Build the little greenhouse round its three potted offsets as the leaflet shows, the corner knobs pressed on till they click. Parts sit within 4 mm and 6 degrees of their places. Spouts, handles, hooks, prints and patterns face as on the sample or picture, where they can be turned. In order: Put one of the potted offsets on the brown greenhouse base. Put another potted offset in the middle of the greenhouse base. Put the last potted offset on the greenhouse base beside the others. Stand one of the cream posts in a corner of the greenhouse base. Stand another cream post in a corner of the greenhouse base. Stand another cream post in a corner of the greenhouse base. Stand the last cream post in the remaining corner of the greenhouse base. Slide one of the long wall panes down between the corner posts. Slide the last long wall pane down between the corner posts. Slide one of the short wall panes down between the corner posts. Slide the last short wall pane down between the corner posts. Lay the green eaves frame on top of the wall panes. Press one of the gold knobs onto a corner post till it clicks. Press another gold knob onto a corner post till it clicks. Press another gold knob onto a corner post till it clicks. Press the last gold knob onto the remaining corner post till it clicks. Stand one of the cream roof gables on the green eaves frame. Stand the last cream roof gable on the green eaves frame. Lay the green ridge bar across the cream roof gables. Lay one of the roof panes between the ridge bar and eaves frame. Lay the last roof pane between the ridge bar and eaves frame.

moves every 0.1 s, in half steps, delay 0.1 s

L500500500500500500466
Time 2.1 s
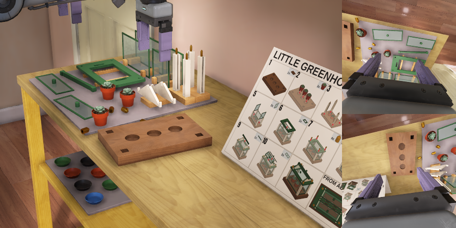C525 R489610573500600500448500585094e410563529 L424608652500600500448500585094e338566626

R494500492500506497500 L490500499503498497500
R486498480501512490500 L475500498506496491500
R475500468501522484500 L450514496510494487500
R471500461502534477500 L431536497515490481500
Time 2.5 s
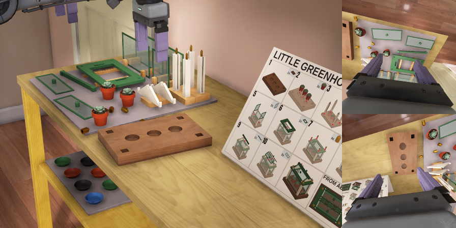C525 R487610570505600500454502589094e407564526 L420609652504600503446500584078e333566626

R470500457505540474500 L412548496518486476500
R467502454508544472500 L399552494518484476500
R471504455508542472500 L394552494514484483500
R475504454508536474500 L391550495508484491500
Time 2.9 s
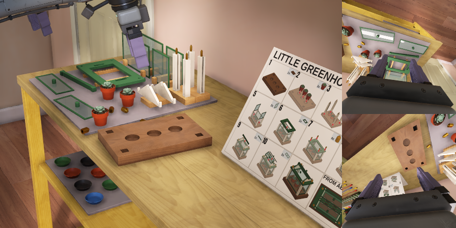C525 R480610560526597500485504599094e396566507 L400619651519597518437498578060e303563631

R481504459507528479500 L387546493501484499500
R483506469504520487500 L384542490494484506500
R490504482503510494500 L382538489486484512500
R496502493 L381534490482486516500
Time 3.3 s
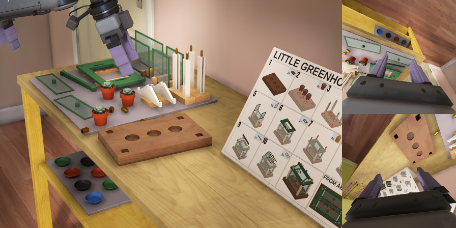C525 R476611552538592498505500600094e394562489 L374629649516597519428499570060e280554632

L381532490479490519500
R501500501500500500500 L388526492479492516500
L411524491482492513500
L441524495487496510500
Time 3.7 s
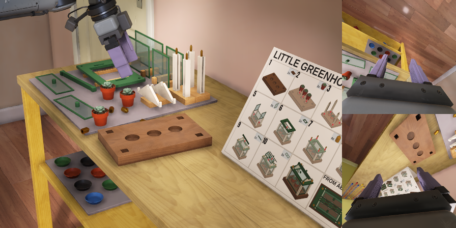C525 R475611552538592498505500600094e393561488 L349636646504600504423500563060e277548600

L473516502
L490506502500500503500
L499502501
hold
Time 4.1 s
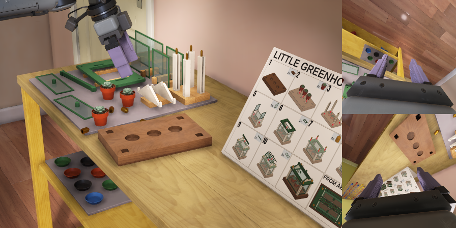C525 R475611552538592498505500600094e393561488 L343639646500600500422500563060e281548592

hold
hold
B501500500
B505497497
B513493492
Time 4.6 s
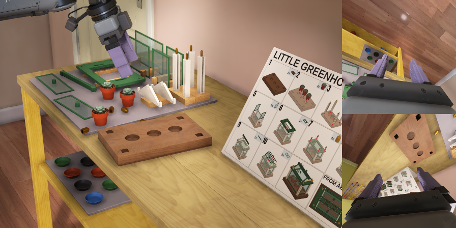C525 R476611552538592498505500600094e393561488 L343639646500600500422500563060e280548593

L504500499 B523489486
B532484481
B539480477
B545477473
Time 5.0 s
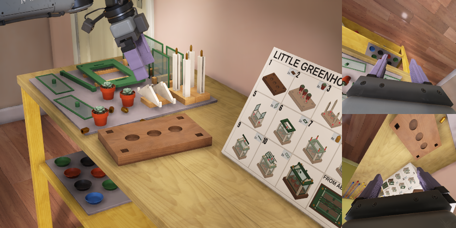C525 R487611547538592496510500599094e400561487 L360639647500600500425500566060e292548596

B551474470
B555472468
B557471466
B558470465
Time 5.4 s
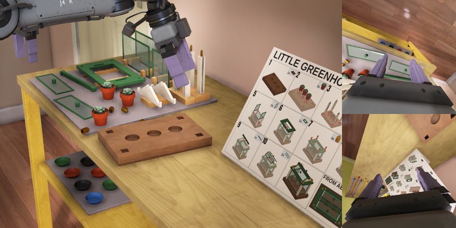C525 R511611535538592493519500598094e418561484 L394639647500600500432500573060e320548603

B558470465
B556470466
B553472468
B550474471
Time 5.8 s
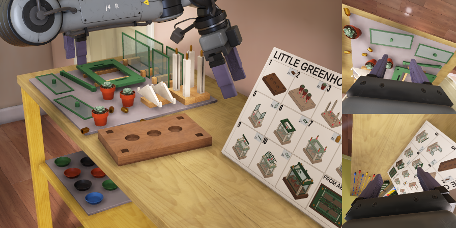C525 R536611519537592489530500595094e438561478 L432639643500600500440500580060e354548607

B544478474
B538481477
B530485482
B522489487
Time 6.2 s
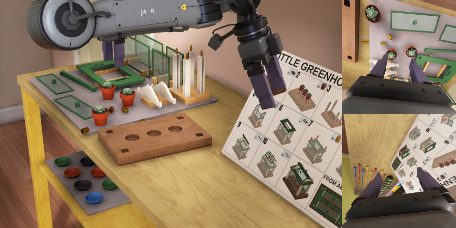C525 R553611505536592486537500593094e453562472 L459639637500600500447500585060e380548607

B513494492
hold
hold
hold
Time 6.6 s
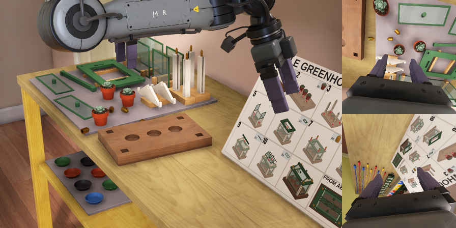C525 R557611502535592485539500592094e458562470 L466639636500600500448500586060e388548607

hold
hold
hold
L489510500500498504500
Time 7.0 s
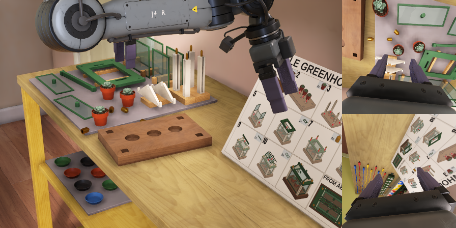C525 R557611502535592485539500592094e458561470 L465639636500600500448500586060e388548607

L481524498500498509500
L486546496500498504500
L501562494499500497500
L509556495500502496500
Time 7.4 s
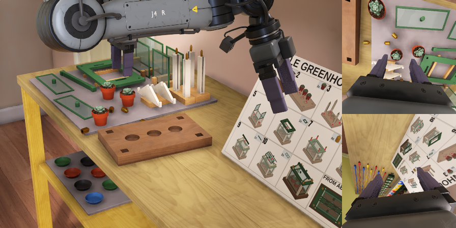C525 R557611502535592485539500592094e458561470 L463646635497600500447498585060e388549611

L510540498500502496500
L506520501500500496500
hold
hold
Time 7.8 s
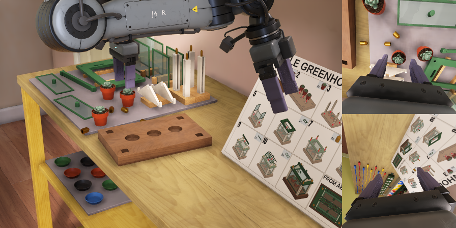C525 R557611502535592485539500592094e458561470 L464654635500600500448500585060e391551615

L500500500
hold
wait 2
L505516504
L510534507
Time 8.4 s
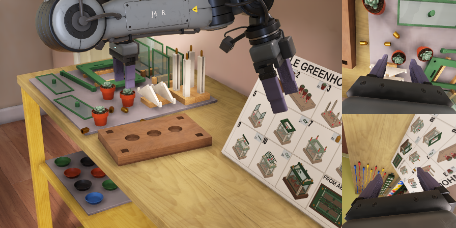C525 R557611502535592485539500592094e458561470 L464654635500600500448500585060e391551615

L510538507
L505538504
L502534501
L500528500
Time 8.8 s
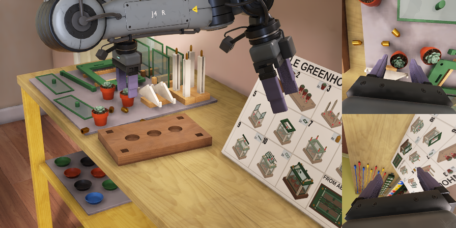C525 R557611502535592485539500592094e458561470 L466663636500600500448500585060e395554617

L500516500
L498506499
hold
L500500500500500500495
hold
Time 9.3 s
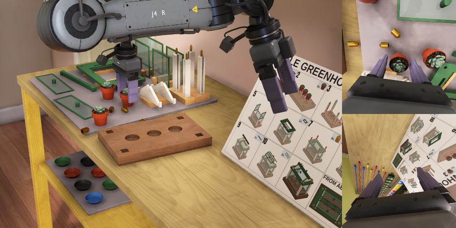C525 R557611502535592485539500592094e458561470 L466666636500600500448500585060e397555618

hold
hold
hold
L500500500500500500495
hold
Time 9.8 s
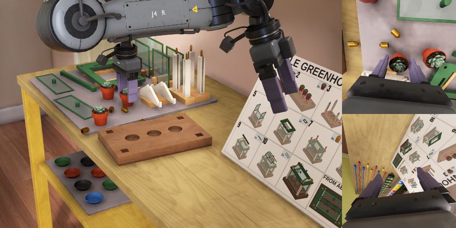C525 R557611502535592485539500592094e458561470 L466666636500600500448500585050e397555618

L500500500500500500495
hold
L500500500500500500495
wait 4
L500480500
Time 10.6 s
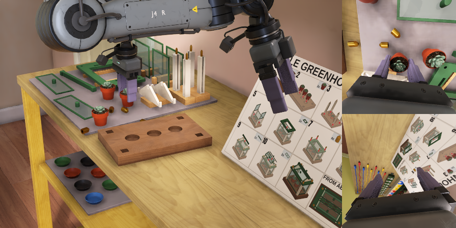C525 R557611502535592485539500592094e458561470 L466666636500600500448500585047e397555618

L503462497
L512462483498500504500
L524468467498502505500
L541476444499502508500
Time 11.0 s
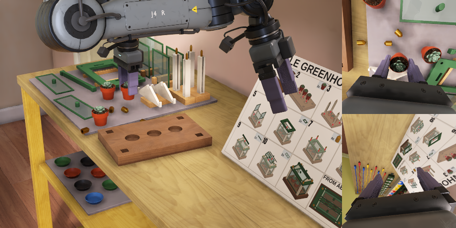C525 R557611502535592485539500592094e458561470 L468659633498600499448500585047e395554616

L553486425499502513500
L563490412497504512500
L566490407498506510500
L564492406498506504500
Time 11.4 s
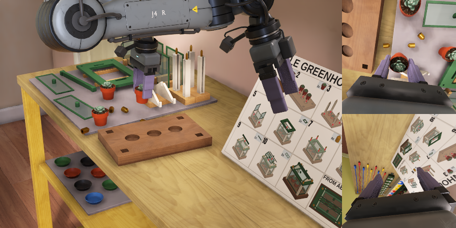C525 R557611502535592485539500592094e458561470 L480656616490600498451497587047e403558618

L567492405501506498500
L565492404501508494500
L562494411500508489500
L551502426499506487500
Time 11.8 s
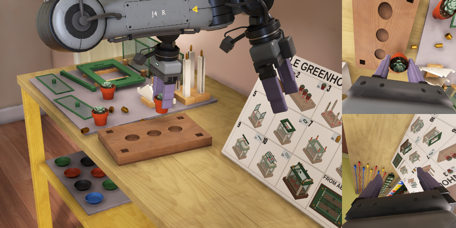C525 R557611502535592485539500592094e458561470 L495654595492600500455497589047e418564621

L538512445500506489500
L523522469501504494500
L510526487500502496500
L502516496
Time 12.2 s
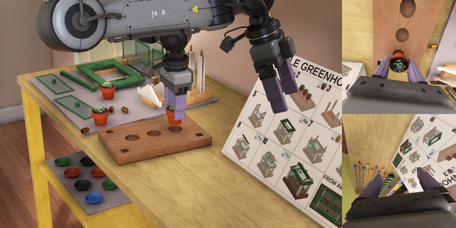C525 R557611502535592485539500592094e458561470 L502657585499600500459499591047e427566619

hold
hold
hold
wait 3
L500510500
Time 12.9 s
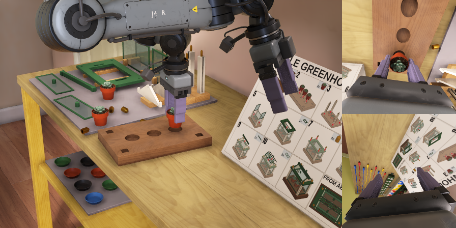C525 R557611502535592485539500592094e458561470 L502659584500600500459500591047e428566619

L499520502
L499522502
L500520500
hold
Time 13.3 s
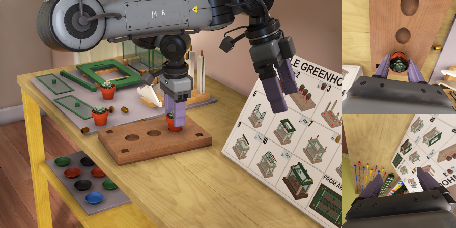C525 R557611502535592485539500592094e458561470 L502662585500600500459500591047e429566618

L500502500
hold
hold
L500500500500500500513
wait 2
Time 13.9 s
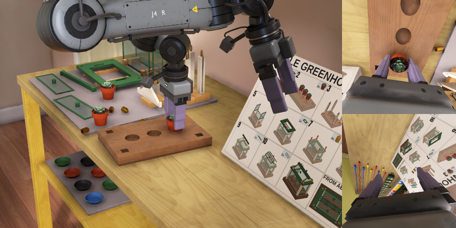C525 R557611502535592485539500592094e458561470 L502664585500600500459500591047e429566617

hold
hold
hold
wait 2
L500478500
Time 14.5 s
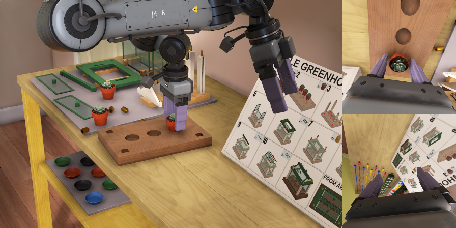C525 R557611502535592485539500592094e458561470 L502664585500600500459500591060e429566617

L500454500
L498444504500502500500
L495444506501504498500
L480454526504508495500
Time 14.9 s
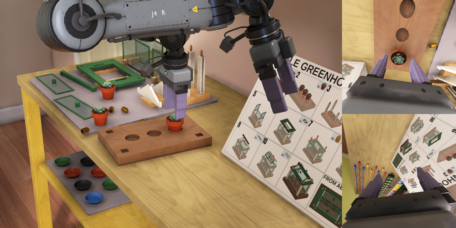C525 R557611502535592485539500592094e458561470 L502654585500600500460500591060e426566620

L462468546505514494500
L444482571507522490500e442474586
L433490586508528486500
L425494594508534486500
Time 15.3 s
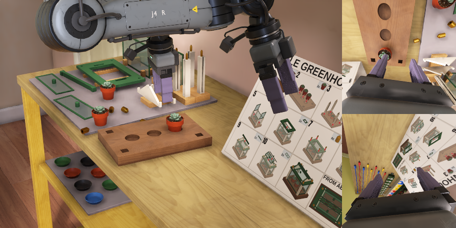C525 R557611502535592485539500592094e458561470 L492647597507600504472498596060e416562634

L423496593508536488500
L425500594505536489500
L423502595503536493500
L421504594500532500500e469422585
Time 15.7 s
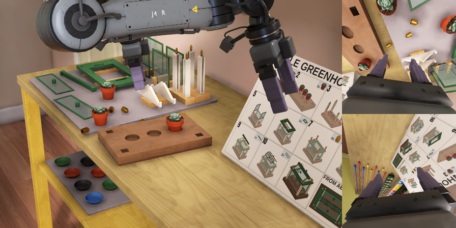C525 R557611502535592485539500592094e458561470 L475646618518598505499495600060e402548656

L420506591499528508500e483424578
L420506591498522514500e494432567
L420510587498516519500
L432514575498510519500
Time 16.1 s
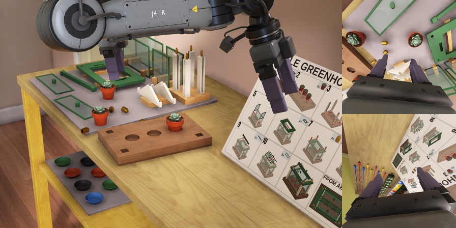C525 R557611502535592485539500592094e458561470 L457648639511599501519497598060e397532673

L447518560499506517500
L471524535499504513500
L491528516
L499518502501500503500
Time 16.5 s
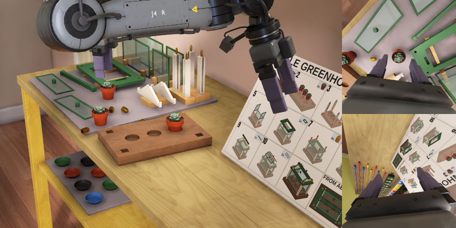C525 R557611502535592485539500592094e458561470 L447652650501600500524500597060e399527679

L500506500
hold
L500500500
hold
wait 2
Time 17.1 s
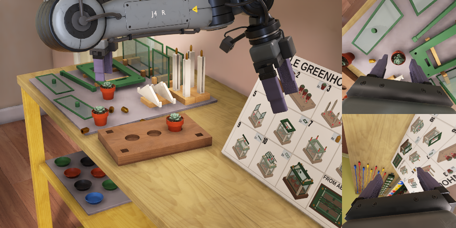C525 R557611502535592485539500592094e458561470 L447654650500600500524500597060e399529678

L508516497
L515532496
L513538495
L505538498
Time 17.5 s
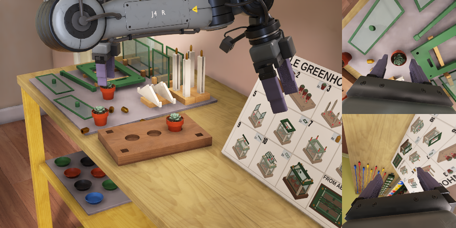C525 R557611502535592485539500592094e458561470 L449658649500600500524500597060e400532676

L502534501
L500528500
L500516500
L500506500
